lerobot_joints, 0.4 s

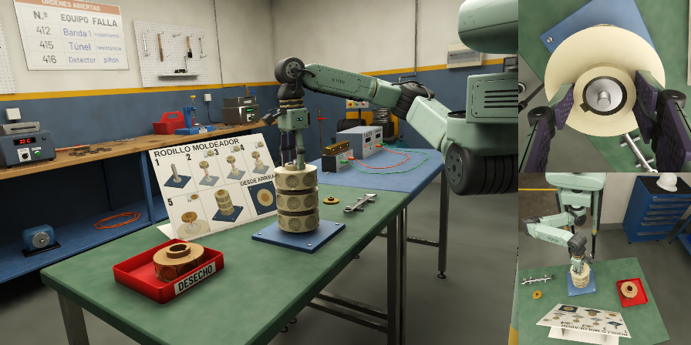R joints 45 106 -69 103 -68 106 -9, 673 76 1015, 0 0 -100, 95 -30 0, 57. Torso joints 619. Base. Camera -29 759 1213, 77 -60 -22, -63 -77 -8
{"j1.pos": 44.9, "j2.pos": 106.5, "j3.pos": -69.3, "j4.pos": 102.6, "j5.pos": -68.5, "j6.pos": 105.6, "j7.pos": -8.7, "grip.pos": 48, "t1.pos": 619.3, "forward.pos": 0.0, "left.pos": 0.0, "turn_left.pos": 0.0}

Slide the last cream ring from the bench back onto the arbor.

{"j1.pos": 44.9, "j2.pos": 106.4, "j3.pos": -69.3, "j4.pos": 102.6, "j5.pos": -68.5, "j6.pos": 105.6, "j7.pos": -8.7, "grip.pos": 60, "t1.pos": 619.4, "forward.pos": 0.0, "left.pos": 0.1, "turn_left.pos": 0.0}
